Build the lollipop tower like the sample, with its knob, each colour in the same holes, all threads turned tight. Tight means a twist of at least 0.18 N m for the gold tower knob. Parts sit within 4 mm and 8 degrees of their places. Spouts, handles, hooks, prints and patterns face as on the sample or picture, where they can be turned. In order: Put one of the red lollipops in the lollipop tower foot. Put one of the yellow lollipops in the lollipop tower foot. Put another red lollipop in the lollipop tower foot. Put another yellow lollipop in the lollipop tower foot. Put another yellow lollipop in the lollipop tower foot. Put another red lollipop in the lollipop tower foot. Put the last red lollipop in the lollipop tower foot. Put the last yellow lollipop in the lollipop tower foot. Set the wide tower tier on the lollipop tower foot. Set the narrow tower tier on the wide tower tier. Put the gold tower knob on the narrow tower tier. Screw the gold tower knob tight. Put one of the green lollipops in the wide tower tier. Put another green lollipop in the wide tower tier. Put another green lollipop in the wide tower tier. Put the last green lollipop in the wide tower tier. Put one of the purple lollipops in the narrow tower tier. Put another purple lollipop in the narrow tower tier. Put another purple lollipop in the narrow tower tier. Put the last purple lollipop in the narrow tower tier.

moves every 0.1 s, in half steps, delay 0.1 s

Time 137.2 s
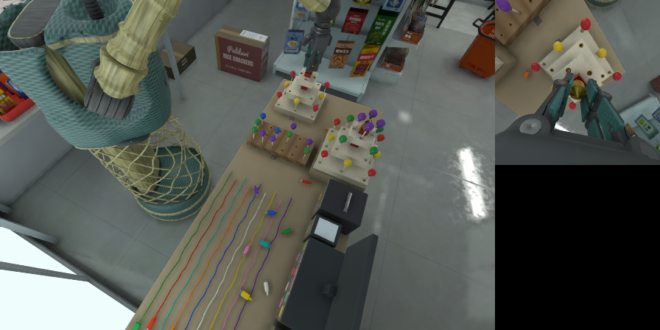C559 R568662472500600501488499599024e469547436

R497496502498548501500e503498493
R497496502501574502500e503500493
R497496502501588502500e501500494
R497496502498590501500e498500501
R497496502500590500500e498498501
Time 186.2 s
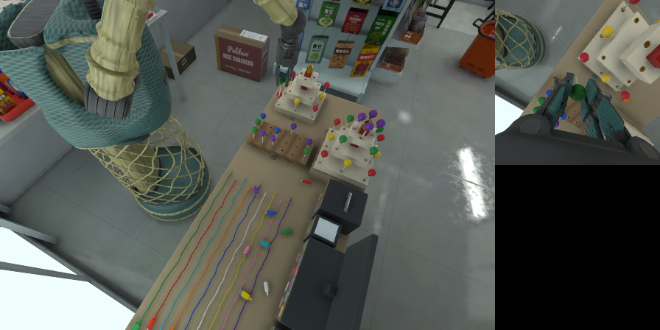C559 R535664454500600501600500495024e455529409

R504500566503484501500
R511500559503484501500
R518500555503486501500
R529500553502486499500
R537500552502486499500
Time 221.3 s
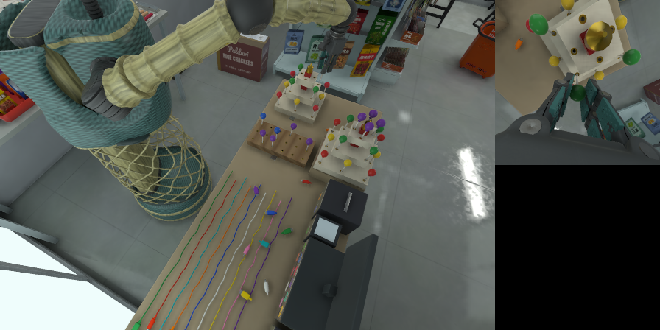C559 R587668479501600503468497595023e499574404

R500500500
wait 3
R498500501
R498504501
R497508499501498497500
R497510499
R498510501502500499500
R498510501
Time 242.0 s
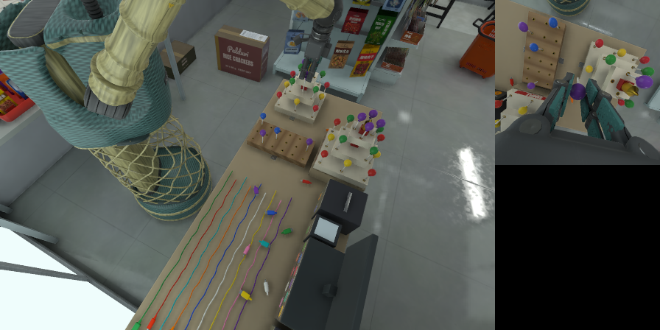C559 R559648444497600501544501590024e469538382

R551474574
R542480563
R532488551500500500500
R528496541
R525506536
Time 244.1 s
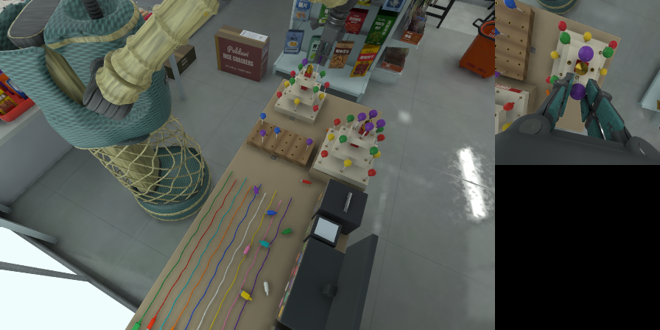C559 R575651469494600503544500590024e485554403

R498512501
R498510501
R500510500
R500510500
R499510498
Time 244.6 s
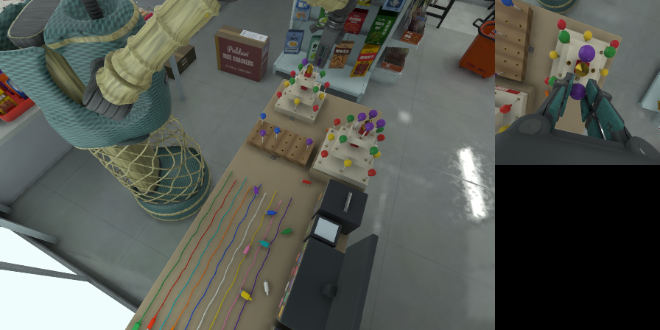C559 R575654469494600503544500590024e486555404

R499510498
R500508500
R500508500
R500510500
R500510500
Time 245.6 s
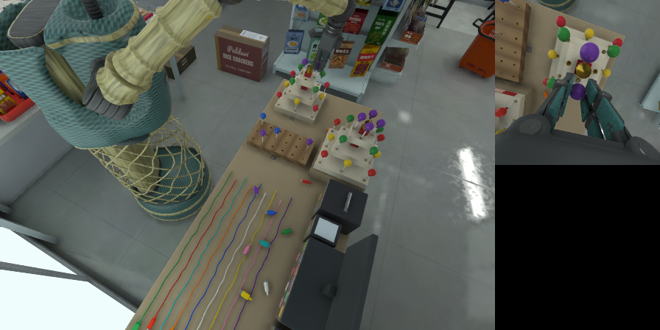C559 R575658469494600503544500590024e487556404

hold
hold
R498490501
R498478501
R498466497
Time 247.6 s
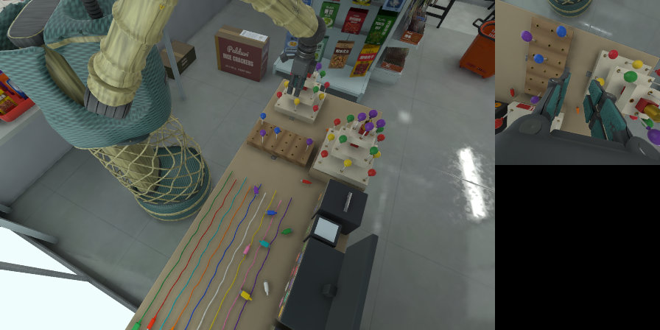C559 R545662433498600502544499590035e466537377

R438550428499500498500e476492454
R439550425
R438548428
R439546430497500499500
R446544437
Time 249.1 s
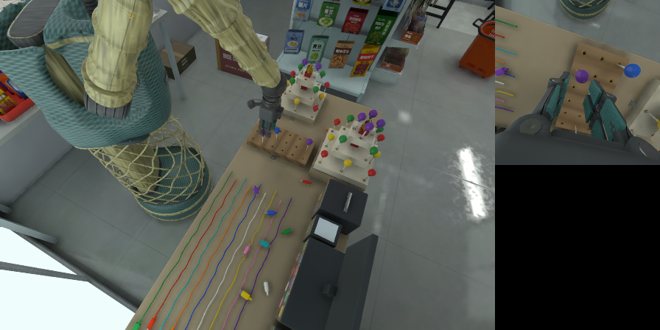C559 R519686403500600501544499590035e457534361

hold
R498510504
R497520507
R499530506
R499532503
R500528500
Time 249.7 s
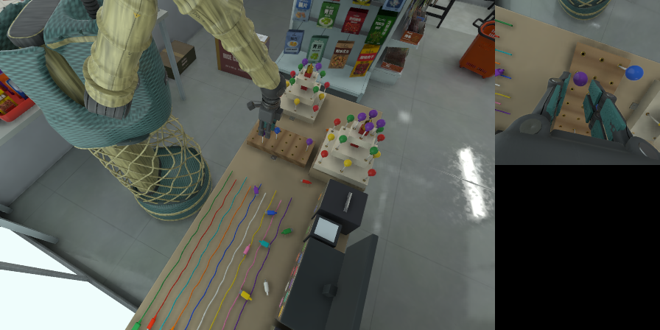C559 R519690404500600501544499590035e460535364

R499518498
R500510500
R498506501
hold
hold
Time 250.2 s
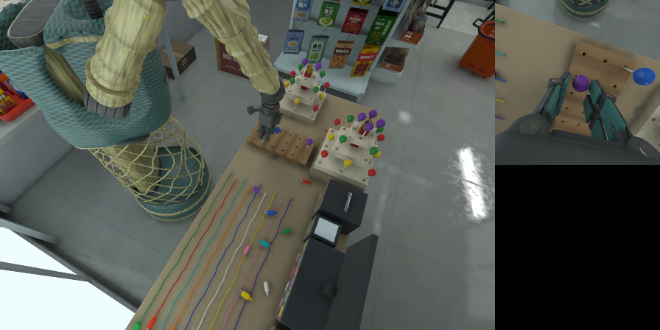C559 R519695403500600501544499590035e464537366

R500498500499500498487
hold
hold
hold
R500498500
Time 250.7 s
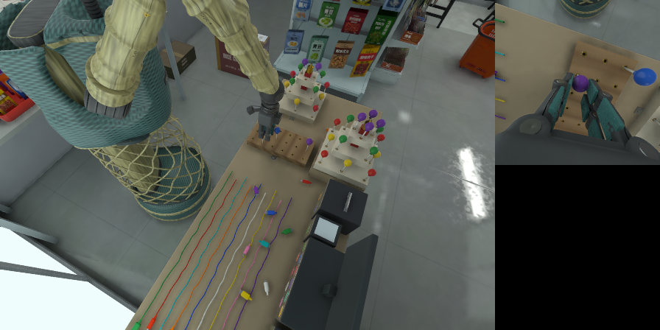C559 R519694403501600501544499590025e463537367

R500486500500500500496e491498486
R500470500
R498448501
R500430504
R512420519499494503500e460480473
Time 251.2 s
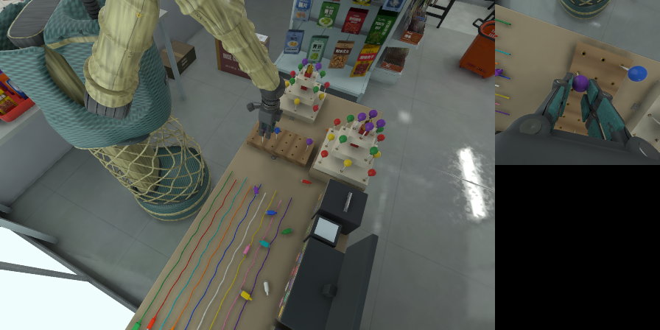C559 R519688403501600501544499590025e459534364

R523420533499488503500e473490479
R529426539499486503500e481492488
R530430540501486502500e489496493
R527442540500486500500e498498497
R527454540500484500500
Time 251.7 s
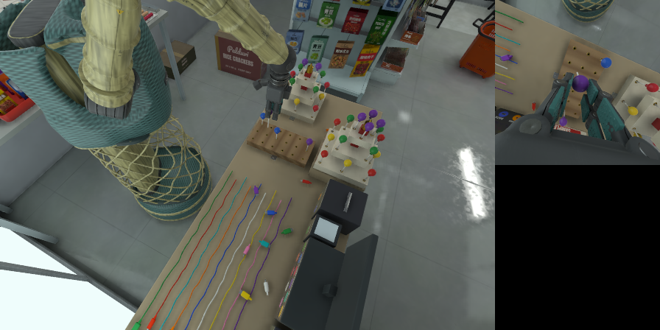C559 R525667411499600501535500594025e451530359

R536458550499480503500
R546454566499476503500
R551452574501474502500
R552448576501472502500e538520526
R552448576501470502500e541522528
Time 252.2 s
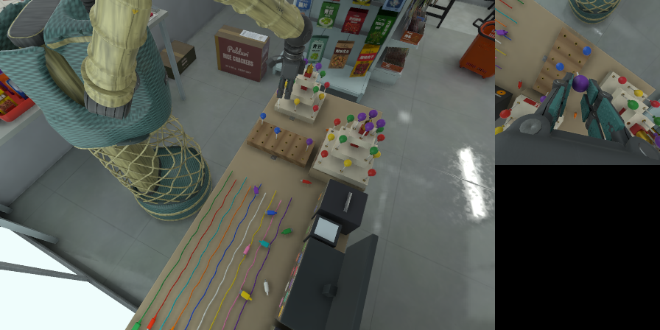C559 R536654426498600500516501599025e457532364

R555450576501470502500e541522536
R553450577501472502500e542524540
R553450577501472502500
R552450576501472502500
R552450576501472502500
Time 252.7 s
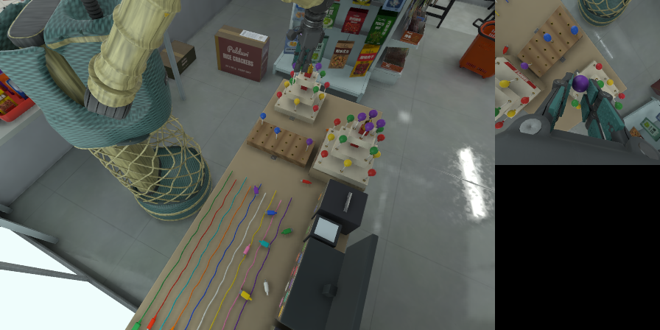C559 R550640447495600499488500599025e468539374

R548456569501474502500
R544462562501476502500
R537472552503480501500
R531482546503482501500e531528535
R530494545501484502500e532532536
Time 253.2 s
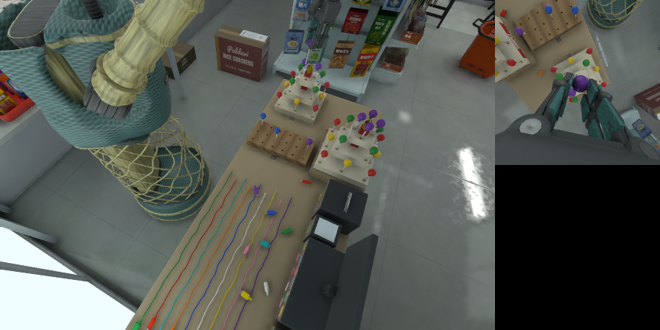C559 R563628465493600499465499594025e478546389

R533502545500484500500e531532542
R528508541500486500500
R521514534500488500500
R517524527502490499500
R517538523503490501500
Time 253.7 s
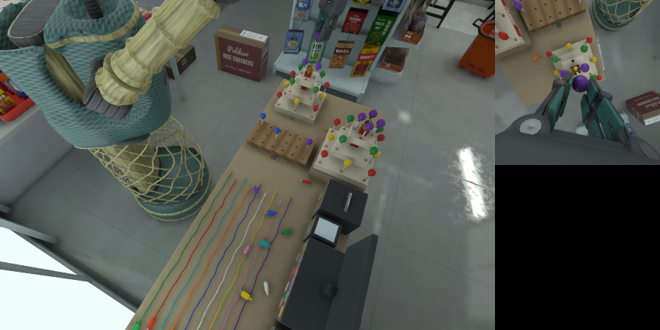C559 R571629476492600498452498588025e485554399

R516554521501492502500
R513568520500492500500
R511562517500494500500
R506550510500496500500e518526505
R502536503e512518497
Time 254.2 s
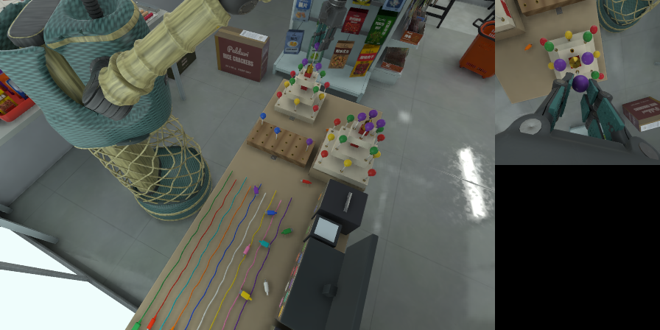C559 R575644481492600498446497584025e491562404

R500524500
R500512500
R498506501
hold
hold
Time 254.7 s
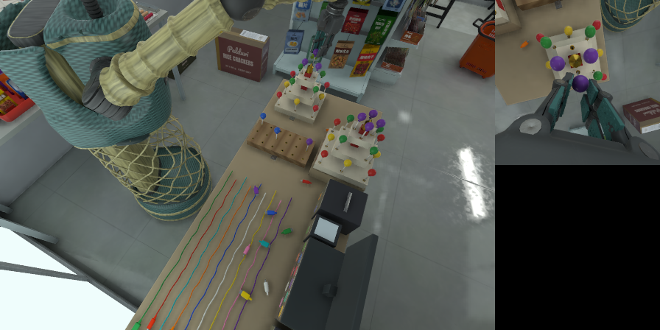C559 R575650482492600498445497584025e493565404

R500500500
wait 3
R498502501503500501500
R498506501
R497510499
R497512499
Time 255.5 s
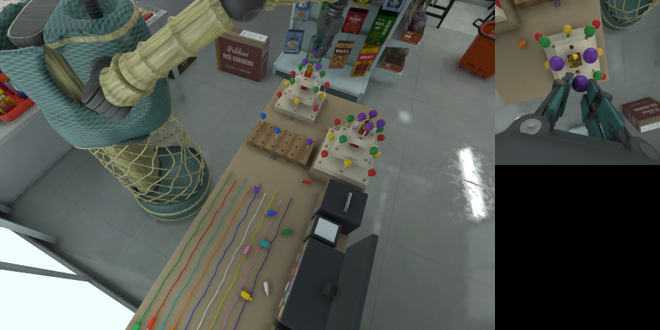C559 R575651482492600500445496583025e494566404

R500510500
R500510500
R500510500
R500510500
R501510502
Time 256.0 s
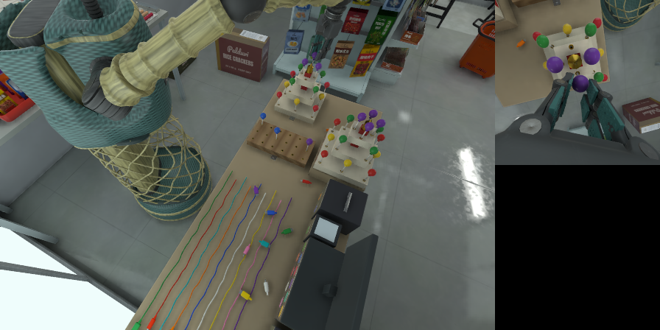C559 R575654482492600499445496583025e494566403

R501510502
R501510502
R500508500
R500508500
R501508502
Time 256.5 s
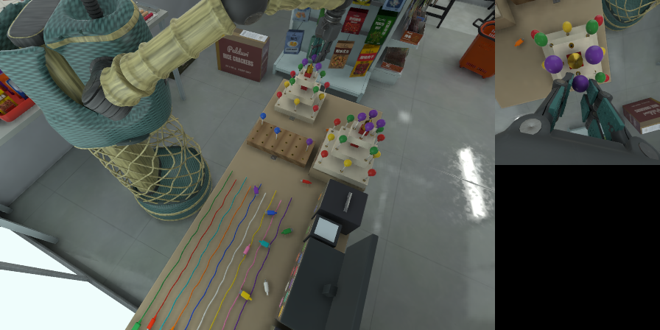C559 R575657482491600500445496583025e495568404

R501510502
R500508500
hold
hold
R500500500
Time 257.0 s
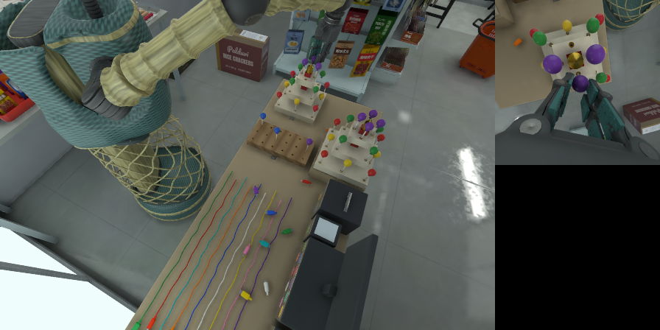C559 R575658482492600500445496584025e495568404

hold
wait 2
R500500500500500500510
R500500500500500500506
hold
hold
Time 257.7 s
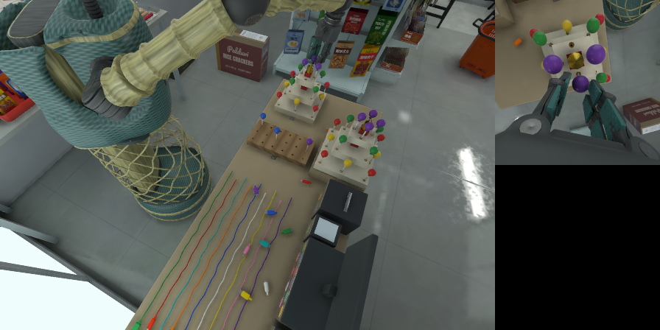C559 R576658482491600500445496584031e495568404

R498494501
R500484500
R499474498
R499464494500498500500
R498460485500496500503
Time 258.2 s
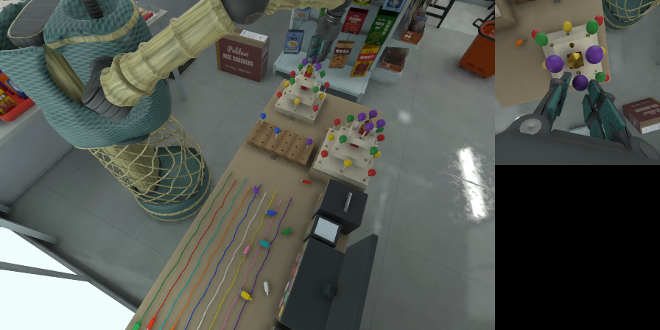C559 R575655482491600500445496583031e495567404

R496464467502494499500
R494474452502492499500
R494482445500492500500
R492490439500490500500e492486442
R489496426501488497500e488484425
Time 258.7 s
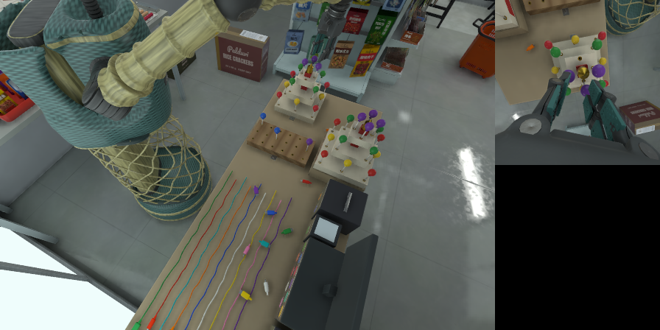C559 R574647472492600500440495580034e491561396

R489500415501486497500
R488502418502488499500
R491506433502490499500
R493514443500490500500
R492526439499490498500e493506448
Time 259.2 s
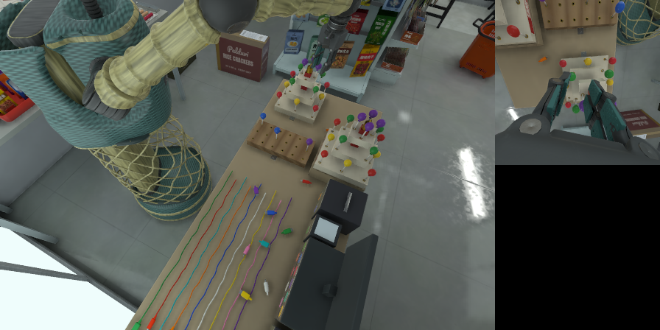C559 R571647452495600501432496573034e487557376

R492538427501488497500e493510436
R488548418502486499500e491512430
R488552413501486497500e489514426
R489554410499486498500e489518426
R489552410499484498500e488520428
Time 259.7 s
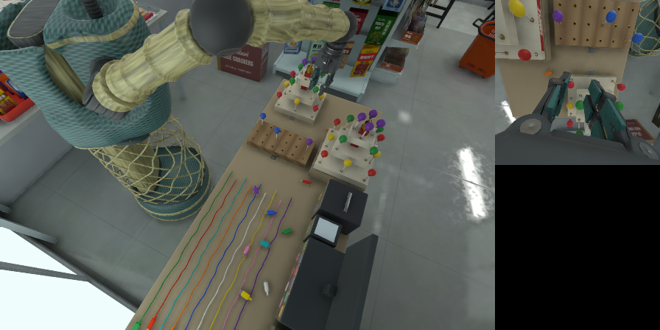C559 R569658431497600501423497564034e484560359

R489554410501484497500e486522429
R489554410501486497500e482524431
R487552411501486497500e481524432
R487552411499486498500e482526433
R488550420499486498500
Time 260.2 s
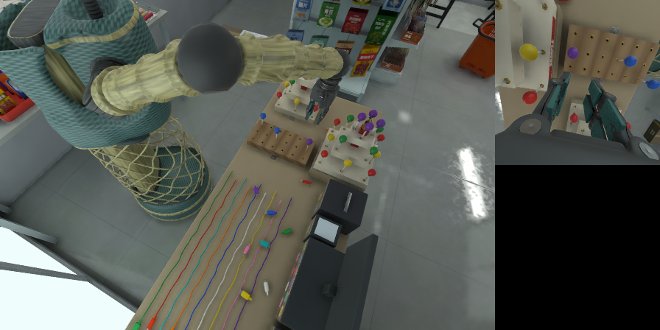C559 R566673407499600501415499553034e480566339

R491544433499488498500
R495534454501492497500
R495526477
R497518492
R500510500498500501500
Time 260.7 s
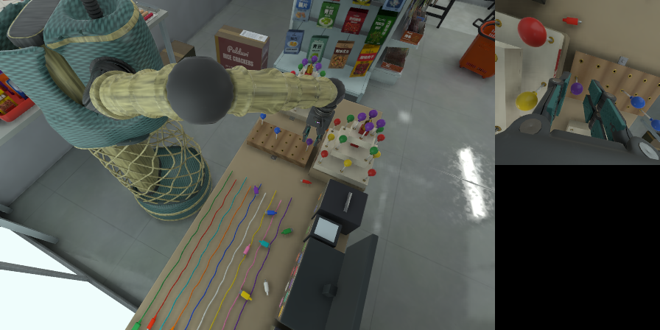C559 R563684391501600501411500545034e477572328

hold
R498502501
hold
hold
R501498502
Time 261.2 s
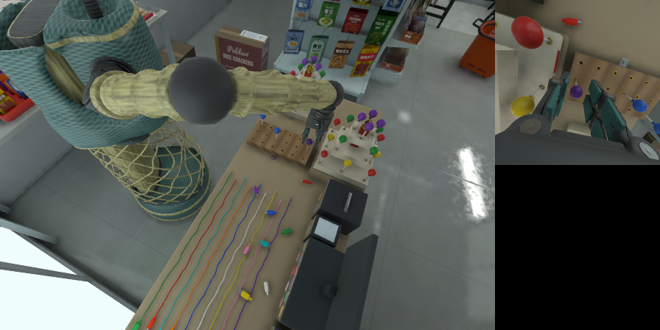C559 R563686391500600501411500545034e477572328

R501500502499500498500
R499502503498500497500
R495506503494498494500
R495508503490498492500
R496514505492500491500e502490515
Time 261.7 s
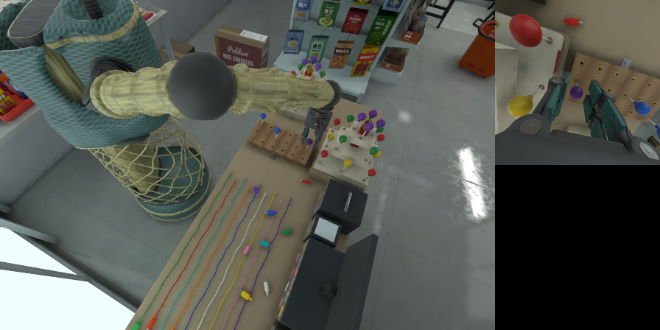C559 R563687391504600498410504544034e477571329

R498524504e508502509
R500530500499500498500e511510507
R500526500e510510505
R498516501e507508503
R498508501e504504502
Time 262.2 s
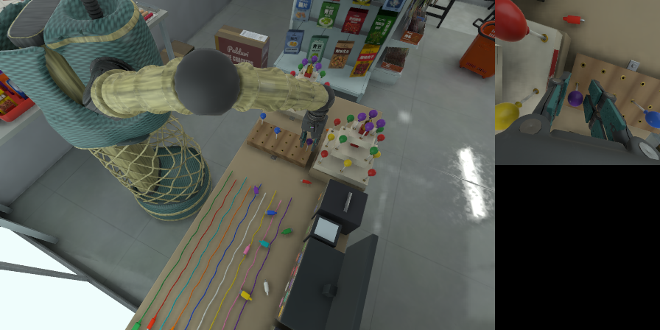C559 R563694391507600495411508544034e479571332

Re503502501
hold
R501500502
R499500503500500500487
hold
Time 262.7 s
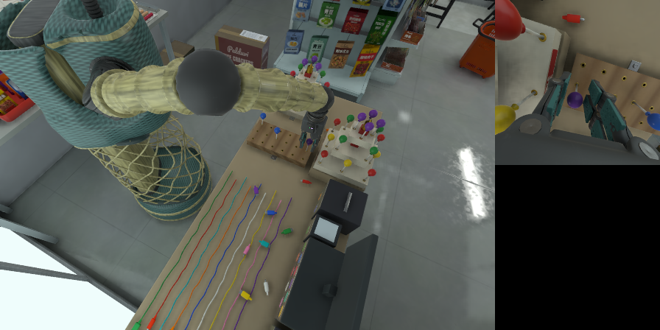C559 R563694391507600495411508544034e480571332

hold
hold
R500498500
R500488500
R500474500
R498452501
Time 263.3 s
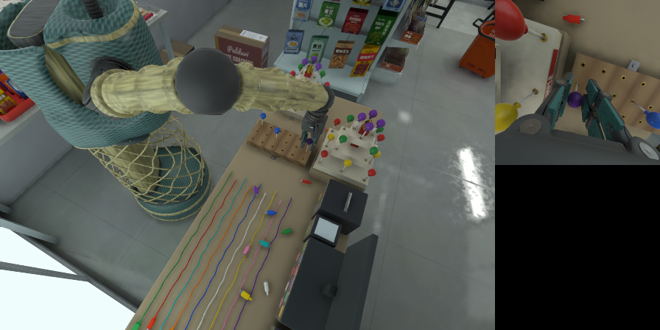C559 R563693391507600495411508544025e479571332

R498434504e477476493
R499432529e485476507
R500442559e501478528
R502446582501500502500
R500444587
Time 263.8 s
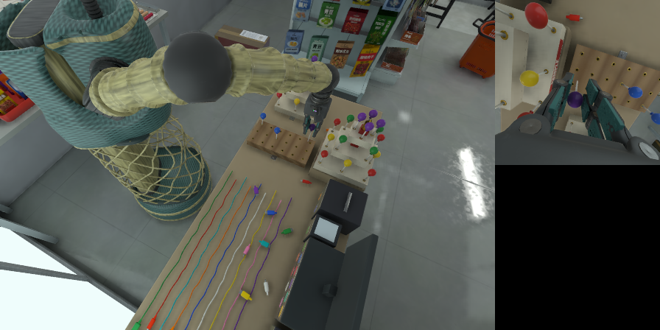C559 R563677400507600495411508544025e476565334

R499442585503500501500
R499444585504500500500e507480545
R500444587e509484544
R500444587503500501500
R499444588504500502500
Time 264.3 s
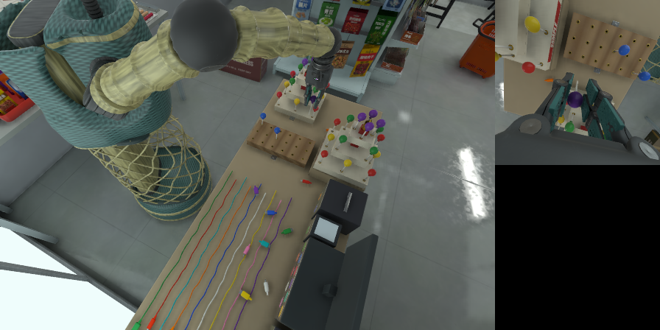C559 R563661423506600497411507544025e478558348

R499444585
R501448580503500501500e506486548
R500456571e507492541
R500468559503500501500
R498480553
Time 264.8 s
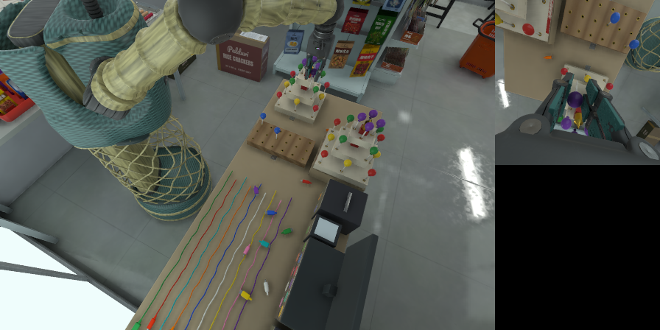C559 R563648445505600499410505544025e480554362

R501488554502500499500
R500496559503500501500
R500502557
R499508548e514508529
R499512529502500499500
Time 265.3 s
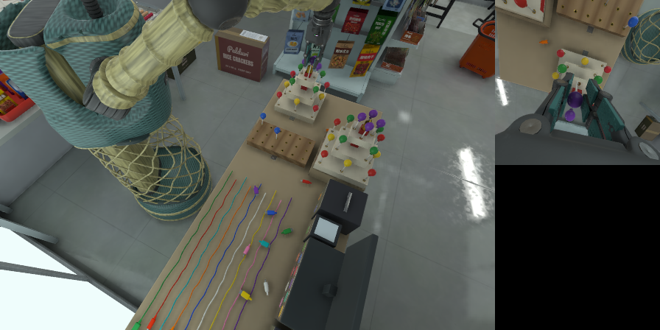C559 R563646460504600501410504544025e483553373

R499516510
R498514501
R500508500
hold
R500502500
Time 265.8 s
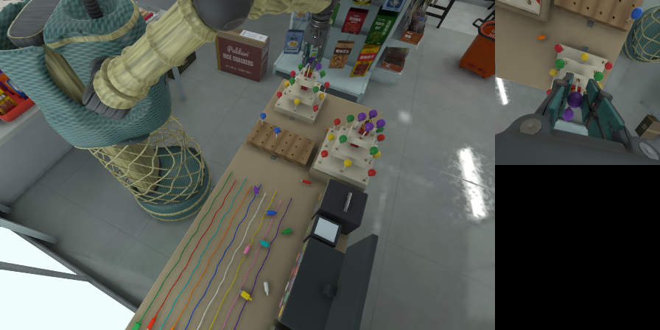C559 R563650462505600501410504544025e485555375

hold
hold
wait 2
R498502501501500502500
R498506501502500503500
R498510501
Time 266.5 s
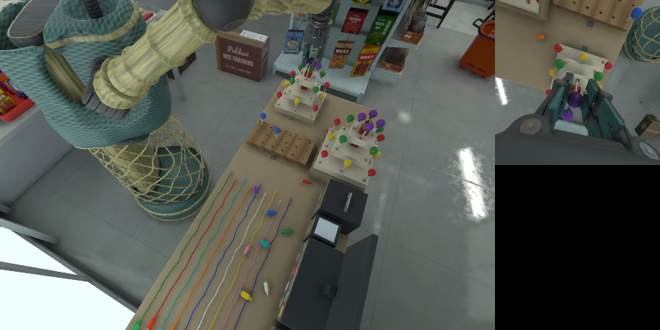C559 R563650462504600502410503544025e485555375

R500510500
R498510501
R498510501
R500512500
R500512500
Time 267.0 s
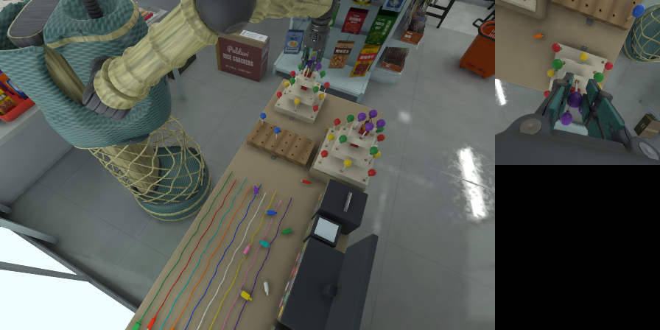C559 R563653462503600502410502544025e486557375

R500510500
R500510500
R499510498
R499510498
R499510498
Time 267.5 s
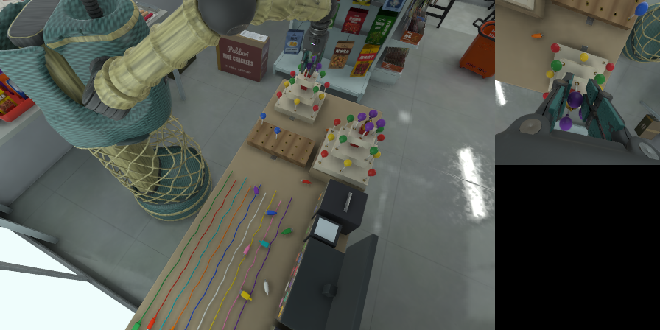C559 R563656462503600503410502544025e487557375

R500510500
R500510500
R500508500
hold
hold
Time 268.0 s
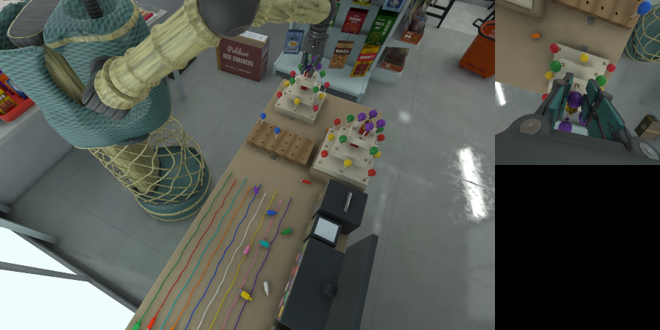C559 R563658462503600503410502544025e487558375

hold
R500500500
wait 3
R500500500500500500510
R500500500500500500506
hold
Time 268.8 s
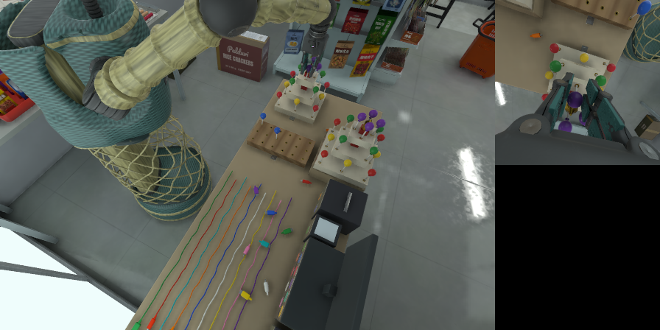C559 R563658462503600503410502544029e487558375

R498492501
R498480501
R500460500
R500440500
R493436500
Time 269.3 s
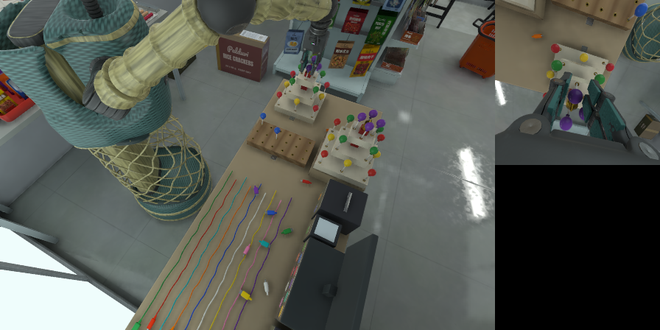C559 R563654462503600503410502544031e486557375

R483444496498500501529e480480487
R472452489
R464454485499500503500
R457454484
R454456484498500504500
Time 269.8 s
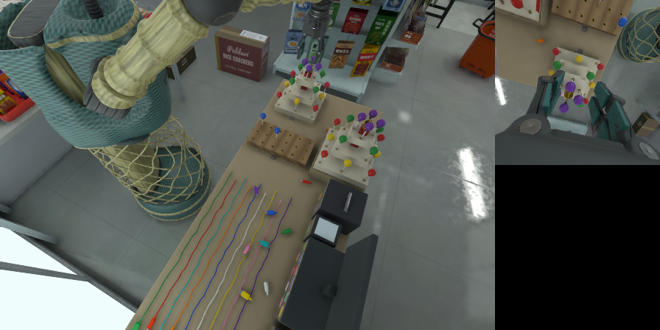C559 R557639459502600502410501544061e479550371

R461466487
R476478492
R488488496499500503500
R494496499
hold
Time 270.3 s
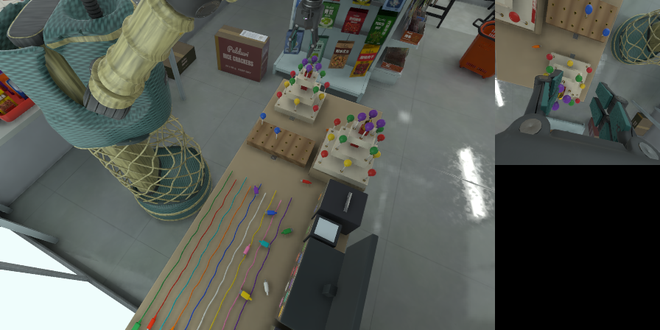C559 R549631456501600501410500544060e473545367

hold
hold
hold
hold
hold
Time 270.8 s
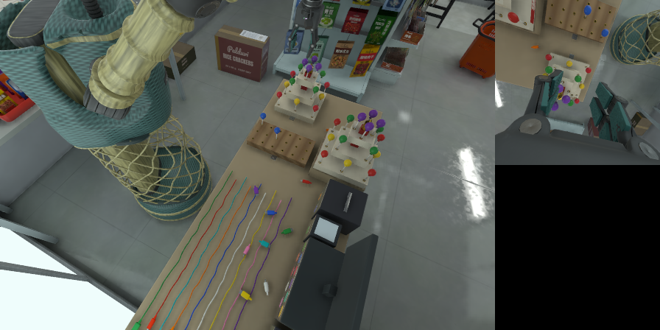C559 R549631456500600501410500544060e473545367

hold
hold
hold
hold
hold
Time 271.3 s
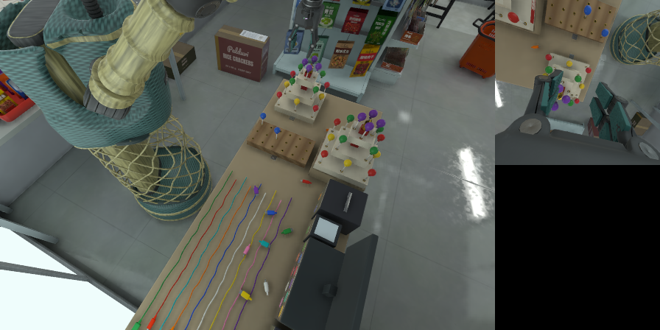C559 R549631456500600501410500544060e473545367

done
